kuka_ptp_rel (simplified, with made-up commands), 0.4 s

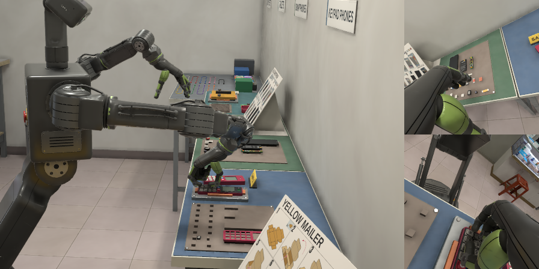R joints 85 15 -104 62 128 -89 -113, 459 -62 910, -1 -2 -100, -90 43 0, 8, tips 17 31 106, 18 64 108, 6 43 74, -10 41 65, -21 39 59. L joints 85 71 -58 120 75 -90 45, 448 306 1144, 0 0 -100, -100 0 0, 96, tips 15 12 123, 21 -106 124, 4 -106 125, -13 -107 122, -28 -104 102. Torso joints 455. Base. Camera -83 -1639 1505, 31 92 -24, 95 -31 3

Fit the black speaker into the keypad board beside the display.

R: PTP_REL {A1 3.10, A2 10.59, A3 -2.31, A4 11.69, A5 2.34, A6 6.94, A7 9.98}
R: GRIP(9.4)
R: SET_ring({ring_x 0.0, ring_y -1.2, ring_z 0.8})
L: PTP_REL {A1 0.56, A2 -0.41, A3 0.19, A4 -0.23, A5 0.26, A6 -0.71, A7 0.02}
SET_torso({t1 -3.6})
